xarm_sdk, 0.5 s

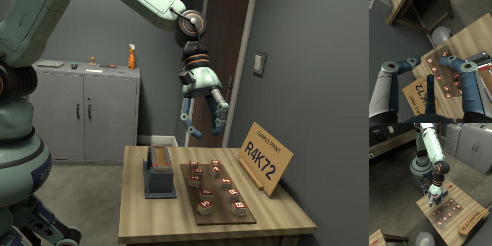R 532 -237 235, 25 -46 -85, -42 75 -52, 45, tips 0 -30 146, 26 15 146, -26 15 146. Base. Camera 385 -788 458, 14 93 -35, 99 -10 12
arm.set_servo_cartesian([531.8, -236.5, 235.2, -148.7, -0.3, -151.1])
arm.set_gripper_position(268)
arm.move_thumb(0.0, -30.5, 146.5)
arm.move_index(26.3, 15.2, 146.3)
arm.move_middle(-26.3, 15.2, 146.3)
base.move(0.0, 0.0, 0.0)

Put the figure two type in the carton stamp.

arm.set_servo_cartesian([533.2, -236.4, 188.1, -148.6, -0.3, -151.1])
arm.move_thumb(0.0, -30.2, 146.4)
arm.move_index(26.4, 14.7, 146.0)
arm.move_middle(-26.4, 14.8, 146.0)
base.move(0.1, 0.0, 0.0)
